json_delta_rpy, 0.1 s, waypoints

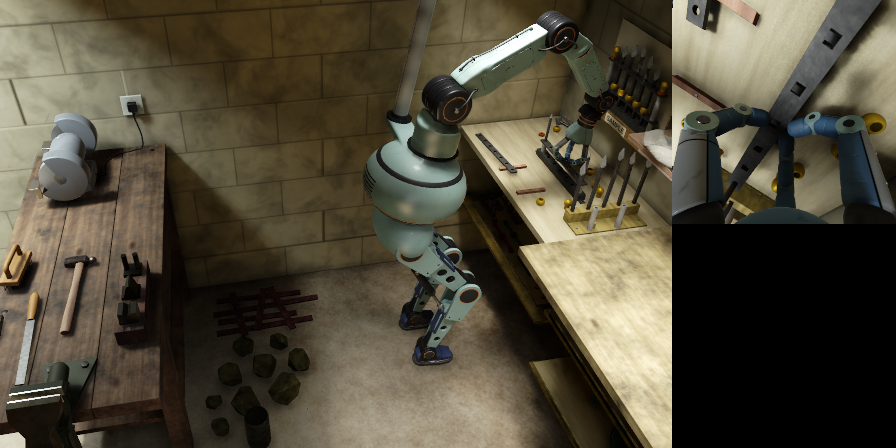R 472 70 760, -25 1 -97, 97 0 -25, 18, tips 0 -26 135, 8 9 130, -9 8 130. Base. Camera -709 -1612 1963, 16 77 -62, 98 -20 0

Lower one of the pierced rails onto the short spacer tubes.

{"arm": {"position": {"x": -1.0, "y": 0.2, "z": -0.1}, "rotation": {"roll": -0.2, "pitch": -0.4, "yaw": 0.0}, "grip": 0.02, "thumb": {"thumb_x": 0.0, "thumb_y": 13.0, "thumb_z": -10.0}, "index": {"index_x": 3.0, "index_y": -5.0, "index_z": 1.0}, "middle": {"middle_x": -2.0, "middle_y": -6.0, "middle_z": 0.0}}, "base": {"forward": 0.5, "left": 0.6, "turn_left": 0.0}}
